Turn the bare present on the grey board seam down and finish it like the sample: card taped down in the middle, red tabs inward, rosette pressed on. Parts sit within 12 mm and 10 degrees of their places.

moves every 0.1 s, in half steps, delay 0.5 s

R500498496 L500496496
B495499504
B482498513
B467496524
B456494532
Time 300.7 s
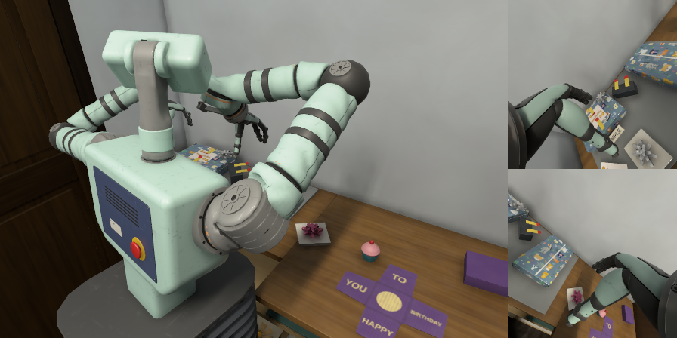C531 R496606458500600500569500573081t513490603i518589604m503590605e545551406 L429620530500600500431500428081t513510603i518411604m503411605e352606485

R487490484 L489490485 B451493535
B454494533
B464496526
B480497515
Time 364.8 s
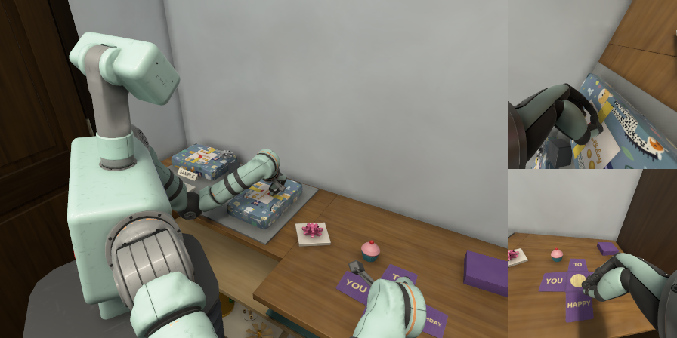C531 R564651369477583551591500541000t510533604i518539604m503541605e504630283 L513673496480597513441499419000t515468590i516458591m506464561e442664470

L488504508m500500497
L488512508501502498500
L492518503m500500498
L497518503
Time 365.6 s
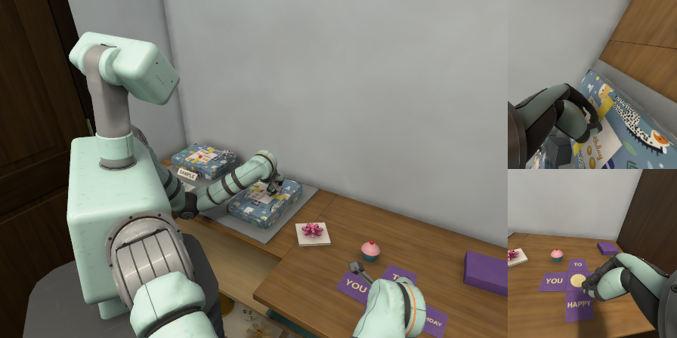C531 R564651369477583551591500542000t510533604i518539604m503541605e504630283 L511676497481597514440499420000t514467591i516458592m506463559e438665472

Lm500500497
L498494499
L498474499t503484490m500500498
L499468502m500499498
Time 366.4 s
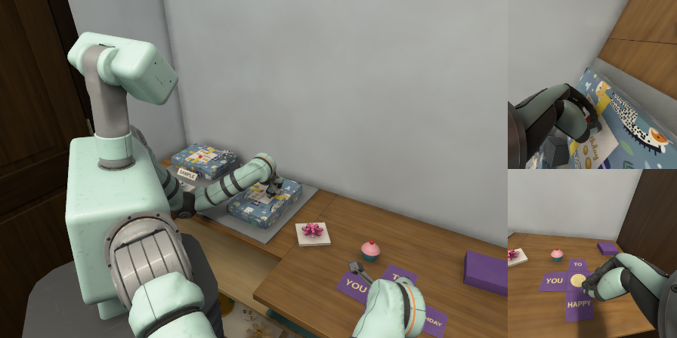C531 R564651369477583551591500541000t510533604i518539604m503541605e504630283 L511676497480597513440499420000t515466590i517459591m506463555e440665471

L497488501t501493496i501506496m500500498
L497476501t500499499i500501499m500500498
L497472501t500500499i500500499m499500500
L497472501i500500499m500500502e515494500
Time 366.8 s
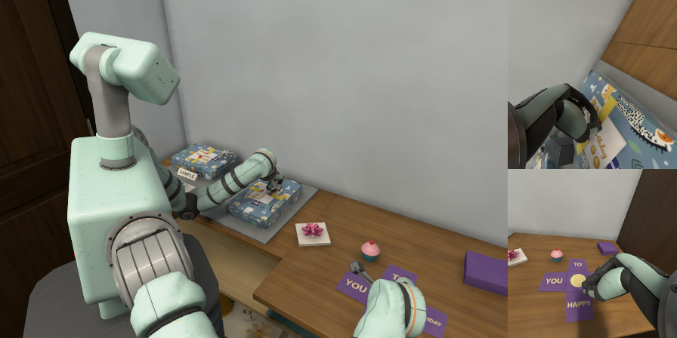C531 R564651369477583551591500541000t510533604i518539604m503541605e504630283 L511673497480597514440499420000t514466590i517459591m506462553e441665470

L498480499m500501504
Lm500501504
L497496501m500501503
Lm500500502
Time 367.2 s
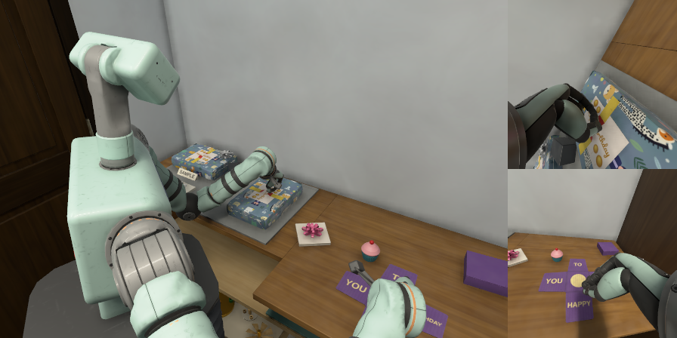C531 R564651369477583551591500541000t510533604i518539604m503541605e504630283 L511669497480597514440499420000t514467590i516458591m506462551e443665469

hold
Lt501501501i500499501m500500502
Lt501509509i498486512m499501514
Lt499526515i498469516m498491534
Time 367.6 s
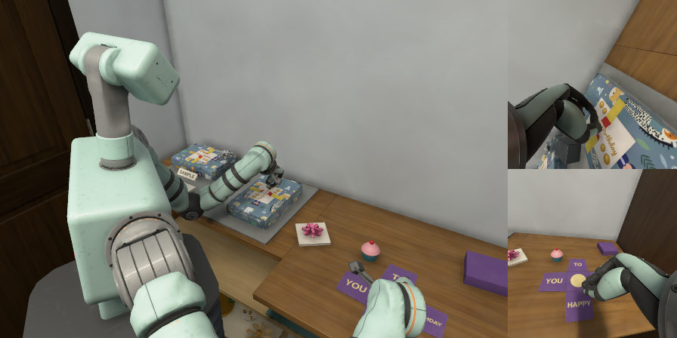C531 R564651369477583551591500542000t510533604i518539604m503541605e504630283 L511667497480597514440499420000t514467590i516457591m506463556e444664469

Lt497535513i502459511m497465545
Lt498533506i502468502m498451535
Lt500523499i504481497m499455517
Lt500512498
Lm501488499
Li500499500m501495499
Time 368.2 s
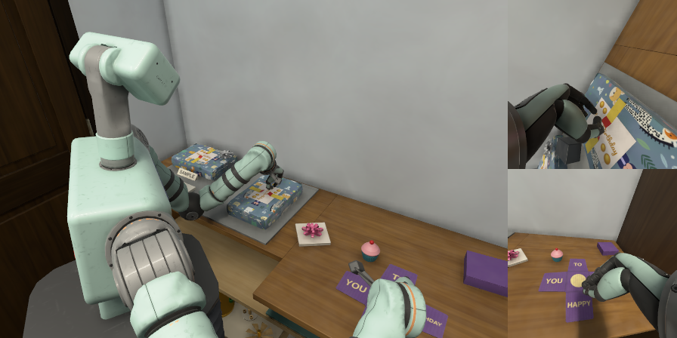C531 R564651369477583551591500541000t510533604i518539604m503541605e504630283 L511667497480597514440499420019t514481602i514437605m505463579e444664469

Lt500499500i500503501m501500500
L484490506498502499500t500495501i500507501m500506500
L467478512498506499500t500494501i500506501m500506500
L437476521496514498500t500494501i500503501m500501500
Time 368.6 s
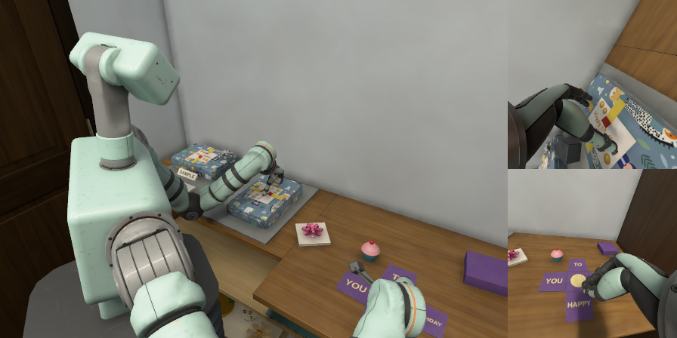C531 R564651369477583551591500541000t510533604i518539604m503541605e504630283 L511667497480597514440499420081t513510603i518411604m503414606e444664469

L406478532492520499500t500498500m500501500
L389484540490522498500e426520510
L384490542490524498500i500501500e418516515
L382494541490524498500e412512512
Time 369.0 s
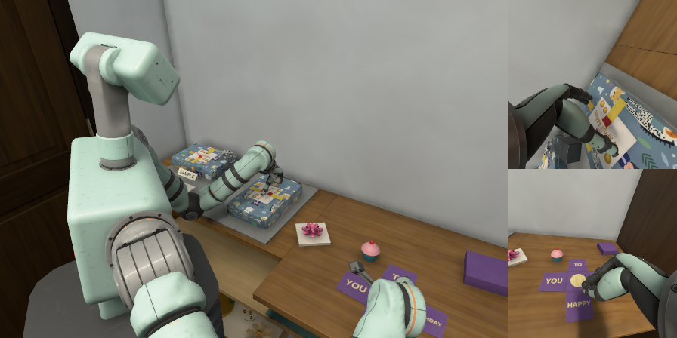C531 R564651369477583551591500542000t510533604i518539604m503541605e504630283 L509666498481597513439499421081t513508604i518415605m504414605e442665469

L381496540493524497500
L381498540493524497500
L382502541493524497500
L382506541493524497500e403492498
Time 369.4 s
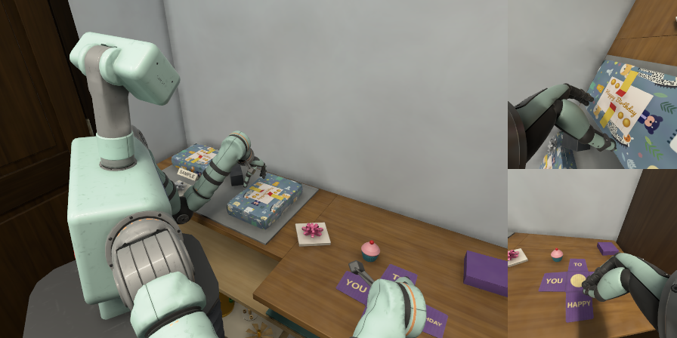C531 R564651369477583551591500542000t510533604i518539604m503541605e504630283 L489662505485598510428496431076t513504604i518416606m504416605e427669471

L382508541493524495500e415490490
L382512541493524495500e425488483
L385516540494524493500e435486485
L390524538494524493500e448488484
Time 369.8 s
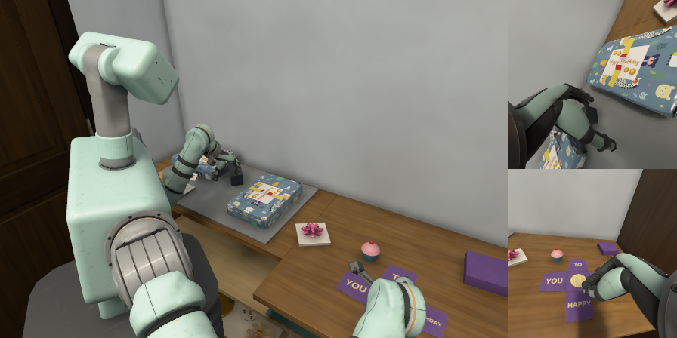C531 R564651369477583551591500542000t510533604i518539604m503541605e504630283 L464662513489599507416495446076t513505604i518417606m504416605e404669472

L396534534496522494500e462490486
L422536525497516497500e481496488
L454536515498510499500
L478526506
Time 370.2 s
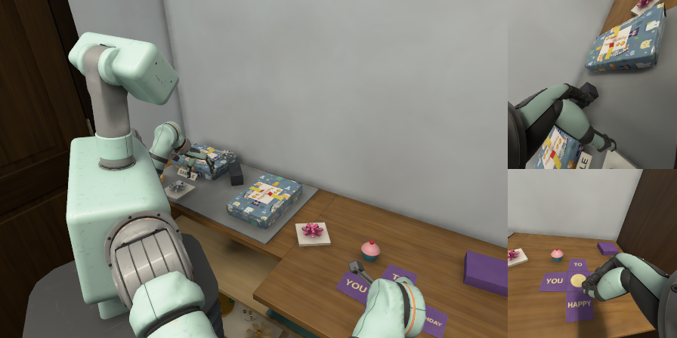C531 R564651369477583551591500542000t510533604i518539604m503541605e504630283 L435665523496600503406497466076t513505604i518417606m504416605e387667469

hold
L498500499
L500498500500500500500
hold
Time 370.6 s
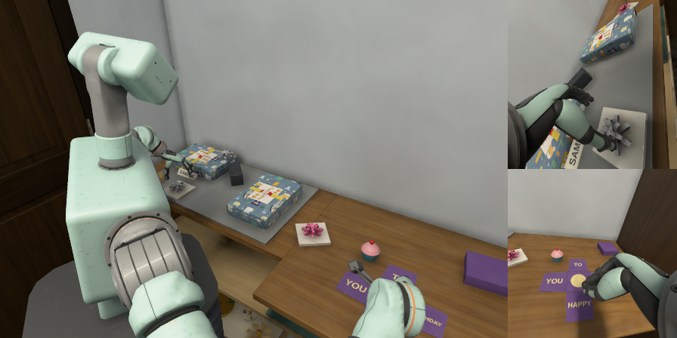C531 R564651369477583551591500541000t510533604i518539604m503541605e504630283 L419673529500600500402500478076t513505604i518417606m504416605e382666466

L498506499
L499518497
L500524496
L502522496
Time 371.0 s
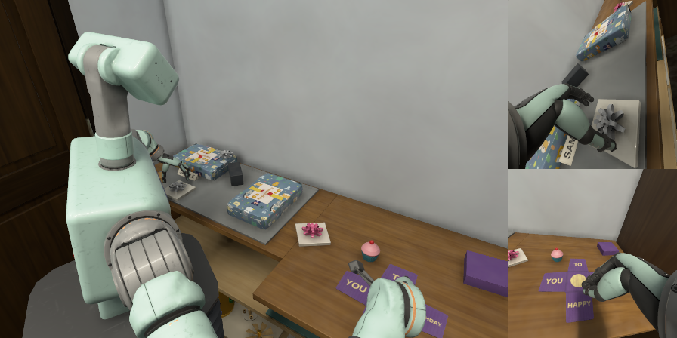C531 R564651369477583551591500542000t510533604i518539604m503541605e504630283 L418674529500600500402500478076t513505604i518417606m504416605e383666465

L499518497e524510491
L498518499
L497512501
L498504499
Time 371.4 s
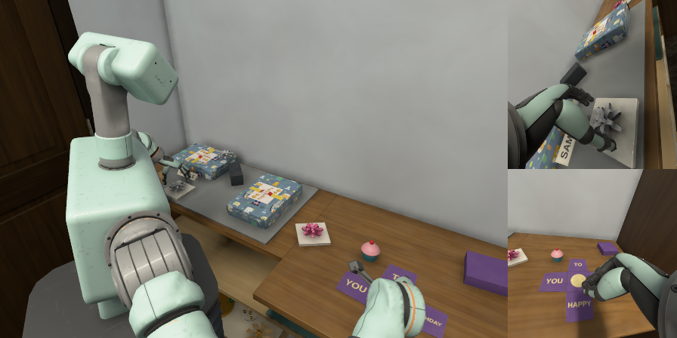C531 R564651369477583551591500541000t510533604i518539604m503541605e504630283 L418678528500600500402500478076t513505604i518417606m504416605e385668464

hold
hold
hold
hold
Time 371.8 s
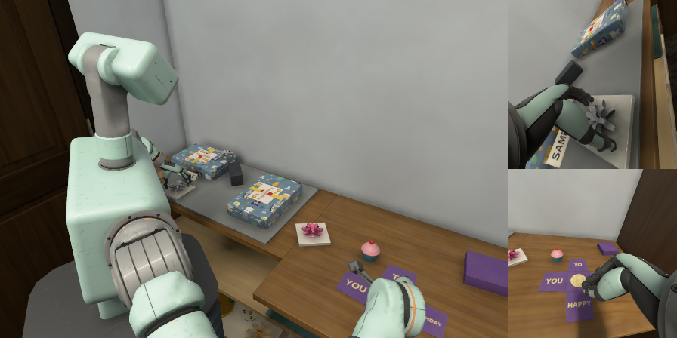C531 R564651369477583551591500541000t510533604i518539604m503541605e504630283 L418682528500600500402500478076t513505604i518417606m504416605e389670462

Lt500494500i500503500m500504500
Lt500493500i500509500m500510500
Lt500493500i500511500m500511500
Lt500493500i500504499m500505500
Lt500498500i500504500m500499500
Lt500496501i500499500m500498500
hold
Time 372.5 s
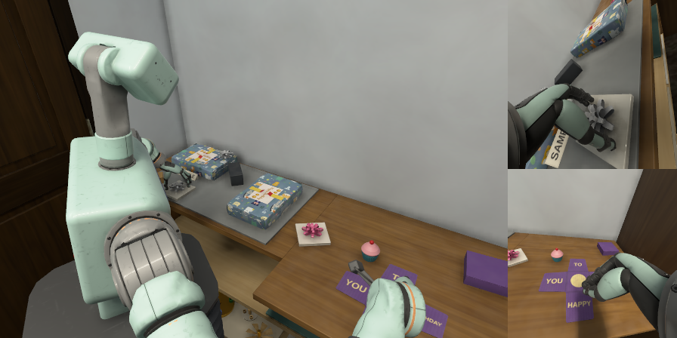C531 R564651369477583551591500541000t510533604i518539604m503541605e504630283 L418682528500600500402500478068t513500604i518421606m504420605e389670462

Lm500501500
Lt500498500
Li500501500
hold
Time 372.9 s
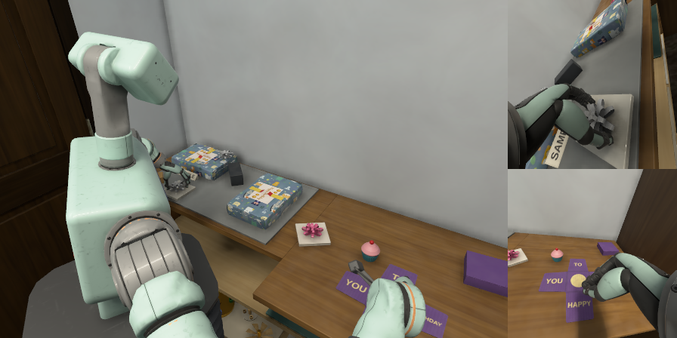C531 R564651369477583551591500541000t510533604i518539604m503541605e504630283 L418682528500600500402500478061t513497604i518425605m504423605e389670462

hold
hold
L498496499
hold
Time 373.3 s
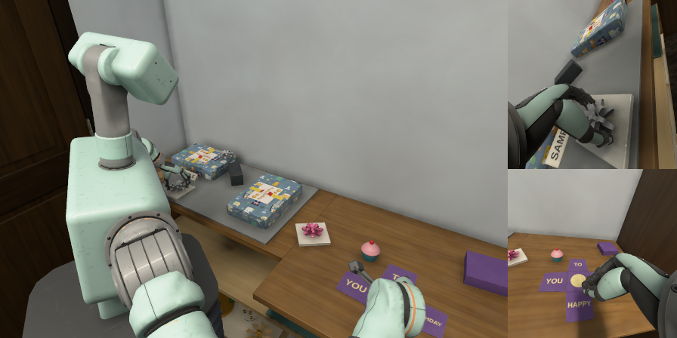C531 R564651369477583551591500541000t510533604i518539604m503541605e504630283 L418682528500600500402500478060t513496605i518425605m504423605e389670462

hold
L498480499
L501462498
L510450491500508500500
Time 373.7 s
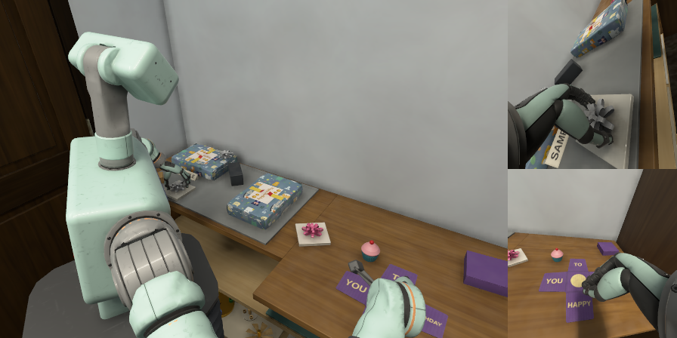C531 R564651369477583551591500541000t510533604i518539604m503541605e504630283 L418682528500600500402500478060t513496605i518425605m504423605e389670462

L528442481500516500500e466478529
L554444465501530498500e474478535
L580452450499544497500e484478543
L593464440498552499500t500498500e500482550
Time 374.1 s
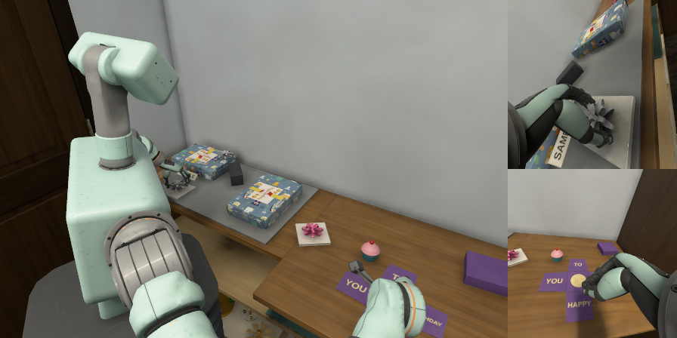C531 R564651369477583551591500542000t510533604i518539604m503541605e504630283 L419677528500600500402500479060t513496605i518425605m504424605e386668463

L598472438498554499500e518486554
L598478438499554497500e535488554
L598482438499556497500i500501500e551490554
L599486436499556497500m500501500e566492554
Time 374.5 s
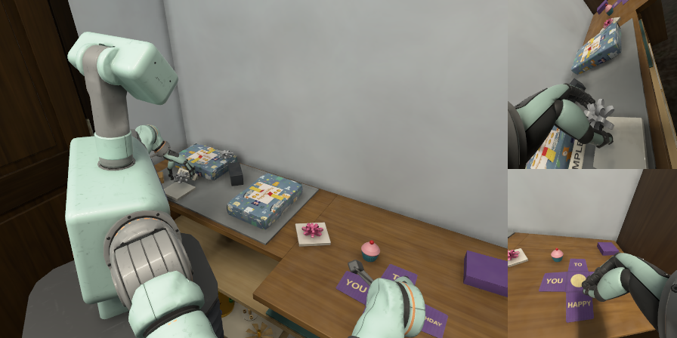C531 R564651369477583551591500541000t510533604i518539604m503541605e504630283 L430667521500600501400500500060t513496605i518425605m504424605e379663471

L602490435499556497500e578494551
L602494435499556497500e592494544
L601496437499554497500i500502500e602492535
L601498437499554497500e611490526
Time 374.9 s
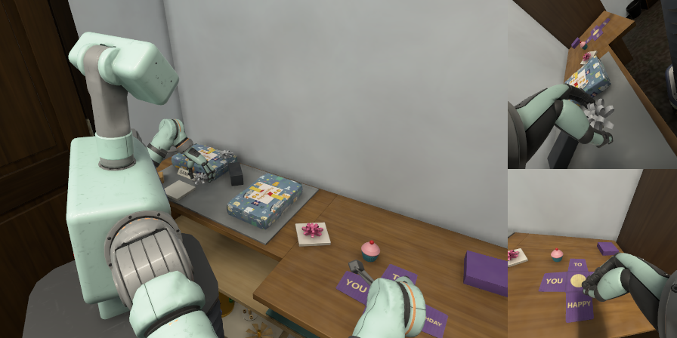C531 R564651369477583551591500541000t510533604i518539604m503541605e504630283 L452662507499600501409499541059t513496605i518425605m504424605e386660483

L601500437499556497500e610482523
L598506438499554497500
L590512443499550497500
L566516457499536497500
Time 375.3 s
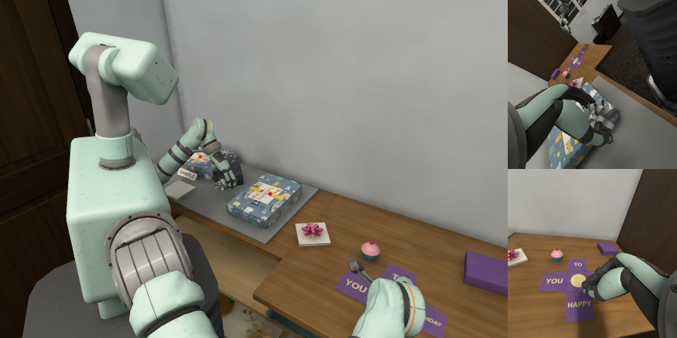C531 R564651369477583551591500541000t510533604i518539604m503541605e504630283 L477662492499600500437499578059t513496604i518425605m504424605e405658493

L542516472499522497500e547494492
L519510486499512497500t500498500m500501500e520494498
hold
Ri500503500 L500498500501500498500
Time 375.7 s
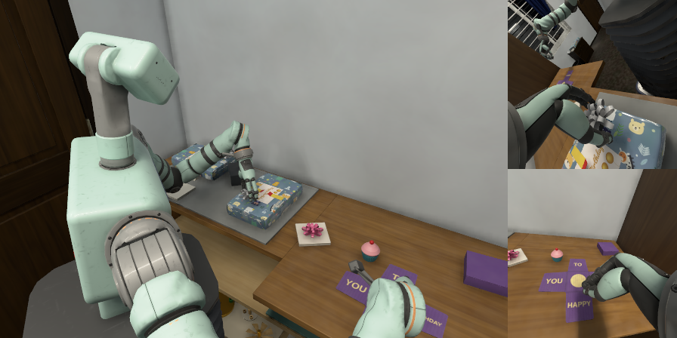C531 R564651369477583551591500541000t510533604i518539604m503541605e504630283 L495664481499600500467500595059t513496604i518426605m504424605e428654496

hold
hold
L497504501
L496512500
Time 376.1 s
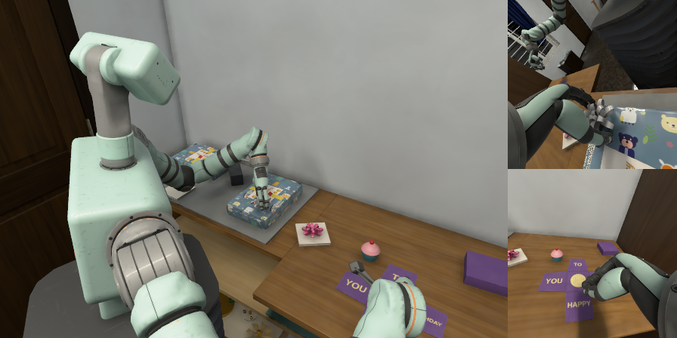C531 R564651369477583551591500542000t510533604i518539604m503541605e504630283 L501667477499600500478500598058t513495604i518426605m504424605e434653495

Ri501502500 L496514500
L498514499
L498516499501500498500t500498500
L498514499
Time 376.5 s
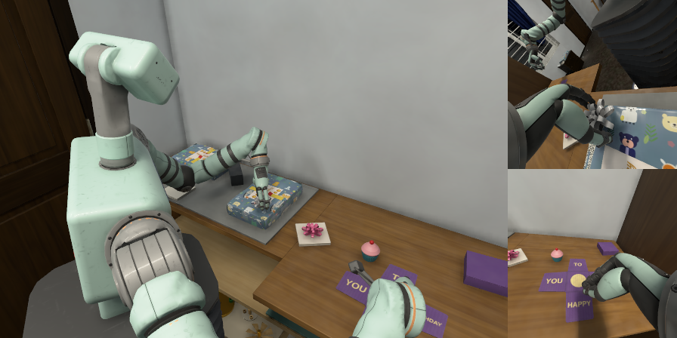C531 R564651369477583551591500541000t510533604i518539604m503541605e504630283 L501668477500600500478500598058t513495604i518426605m504425605e434654495

Ri500502500 L497506501
hold
Ri500502500
L498498499
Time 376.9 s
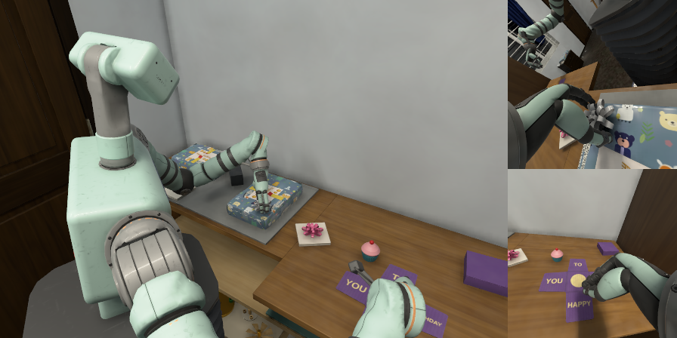C531 R564651369477583551591500541000t510534604i518539604m503541605e504630283 L501671477500600500478500597058t513495604i518426605m504425605e433656492

hold
Lt500499500i500501500
Lt500501500i500499500m500499500
Lt500502500i500498500m500498500
Lt500503500i500497500m500497500
Lt500503500i500497500m500497500
Lt500506500i500495500m500495500
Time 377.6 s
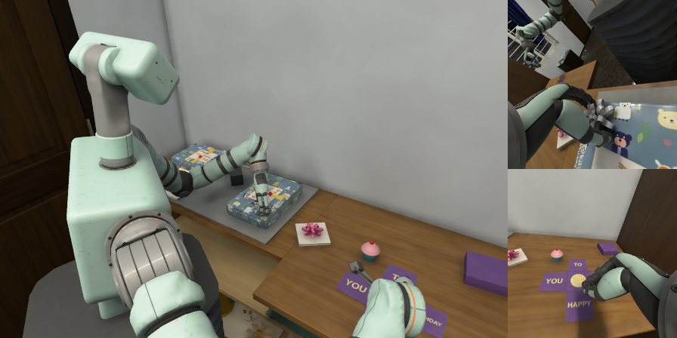C531 R564651369477583551591500541000t510534604i518539604m503541605e504630283 L501673477500600500478500597058t513495604i518426605m504425605e433657492

Lm500497500
hold
Lt500501500
L497494501
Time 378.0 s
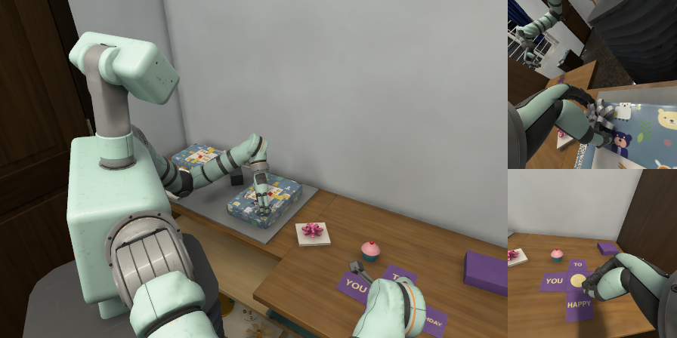C531 R564651369477583551591500541000t510534604i518539604m503541605e504630283 L501673477500600500478500597063t513497604i518423605m504422605e433657492

L497478501
L497464503
L492466518e503482523
L489472537e496482524
L487482546e492480525
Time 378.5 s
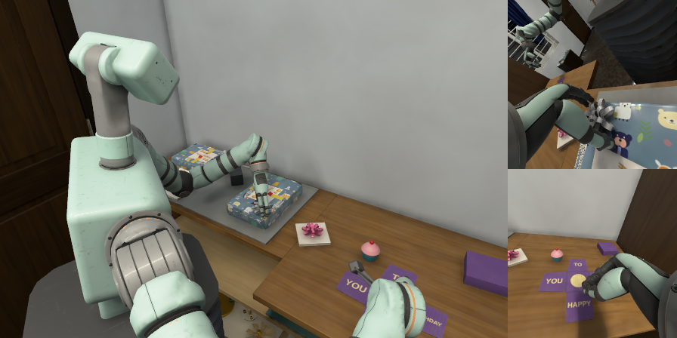C531 R564651369477583551591500541000t510534604i518539604m503541605e504630283 L501673477500600500478500597071t513502604i518419605m504419605e433656492

L487492545
L491496527
hold
hold
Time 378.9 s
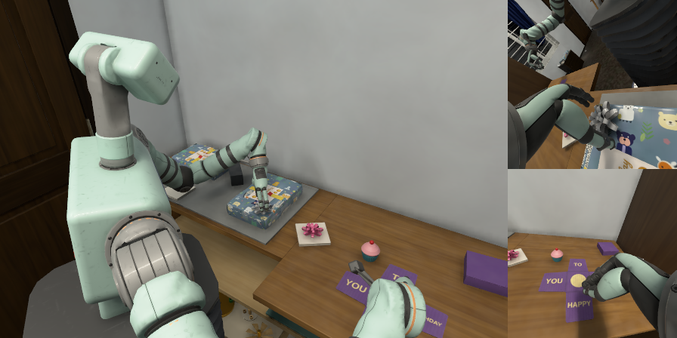C531 R564651369477583551591500542000t510534604i518539604m503541605e504630283 L500667480500600500478500597071t513502604i518419605m504419605e432652497

hold
hold
L498502499
L499504497
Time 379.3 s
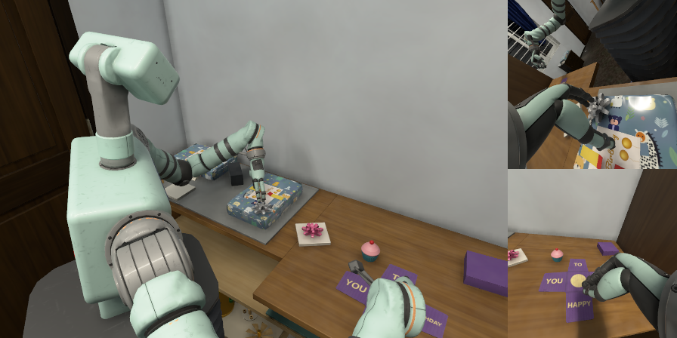C531 R564651369477583551591500541000t510534604i518539604m503541605e504630283 L498665487500600500478500597071t513502604i518419605m504419605e431650500

L499504497
L499506497
L499508497
L498510499
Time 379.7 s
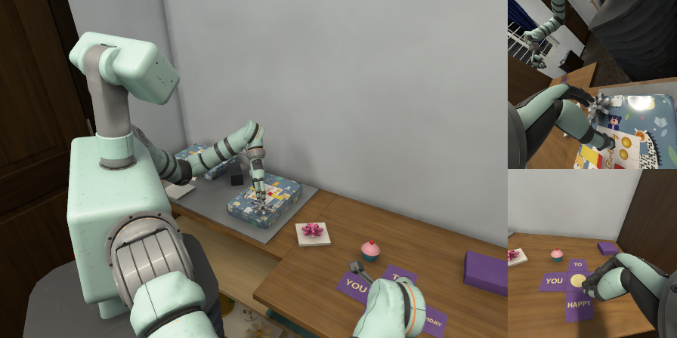C531 R564651369477583551591500541000t510534604i518539604m503541605e504630283 L498665487500600500478500597071t513502604i518419605m504419605e431650500

L497514501
L497516501
L497516501
hold
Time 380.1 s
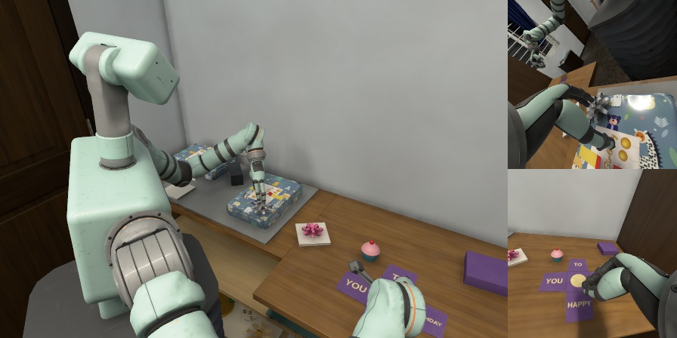C531 R564651369477583551591500541000t510534604i518539604m503541605e504630283 L499667486500600500478500597071t513502604i518419605m504419605e431651499

L499514502503500503500i500501500m500500502
hold
hold
hold
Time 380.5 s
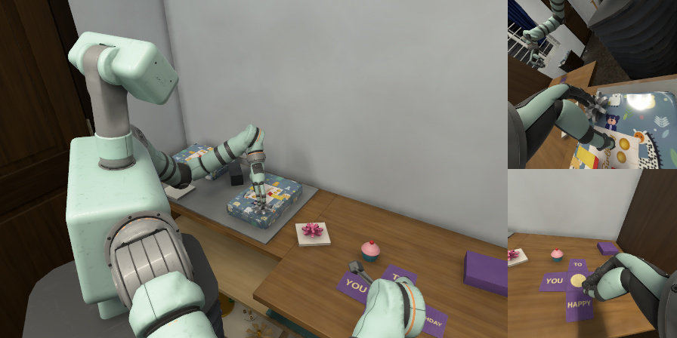C531 R564651369477583551591500541000t510534604i518539604m503541605e504630283 L499668486501600499478502597071t513502604i518419605m503419604e431652498

Li499501501m499501503
Rt501499500i500505501m500503500 L497504503
Rt501485502i502520504m500515502 L497486503
Rt501469501i502537503m499531502 L499468502m500501502e506484516
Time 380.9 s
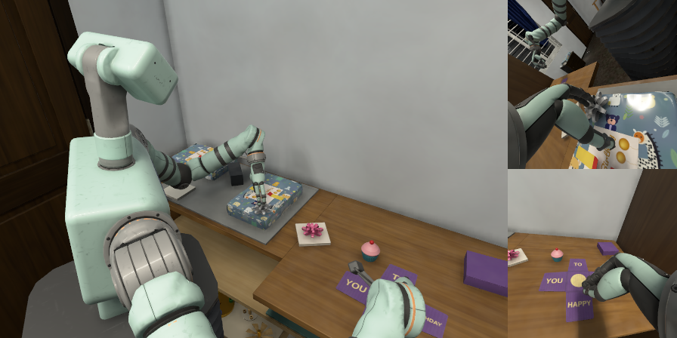C531 R564651369477583551591500541000t510534604i518539604m503541605e504630283 L499669486501600497478503597071t513502604i518419605m504419604e431652498

Rt501466500i501538501m500531501 L497452501m500501500e508474521
Ri499526498 L496440514i501500499m501500499e507460534
Ri498516497m501514497 L499428539e507438551
Rt501495499i499511497m500508498 L501424559m500499499e504422556
Rm500505499 L502426572i500499500
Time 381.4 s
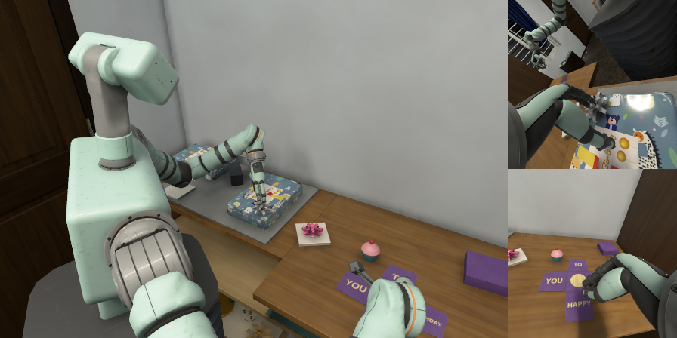C531 R564651369477583551591500541019t511522606i519553608m503555607e504630283 L499665486500600499478501597070t513502604i517420606m503420607e431650500

Rt501500500i500506498 L502436566
Ri500504498 L501450544e503442528
Ri500503498 L499466522e498460519
Ri500503498 L499484508
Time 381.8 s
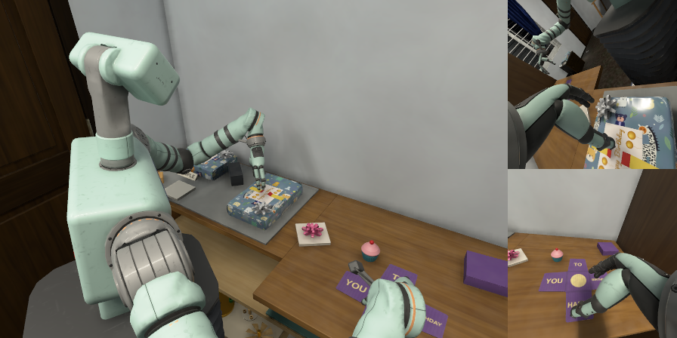C531 R564651369477583551591500541068t512498605i518578607m504579605e504630283 L499651494500600500478500597070t513502604i518420605m504420606e432638510

Ri500503498
Ri500503498 L498498499
Ri500503498
Ri500503498
